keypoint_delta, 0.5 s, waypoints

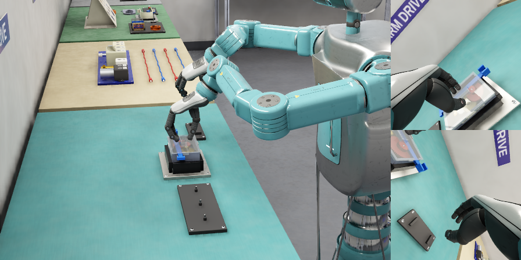R -17 596 1993, -7 90 44, -99 -2 -13, 30, tips 15 24 124, 21 70 125, 4 69 125. L -43 646 1742, -4 100 0, 99 4 10, 23, tips 15 -28 124, 20 -66 126, 4 -66 125. Base. Camera 738, 0 34 94, 100 1 0

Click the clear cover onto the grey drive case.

R500500500505500501496500499t500499501i500500500m500501500 L522429468t500500500i501500500 B500500500
